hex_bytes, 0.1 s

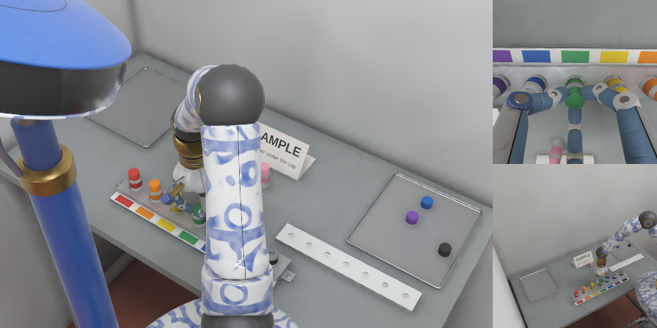R -108 1065 891, 0 100 0, -44 0 90, 17, tips 0 -16 144, 15 8 145, -15 9 145. Base. Camera 1134, 0 72 69, 100 0 0

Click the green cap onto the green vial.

800800800800800800D27800800800800800800800800800800800800
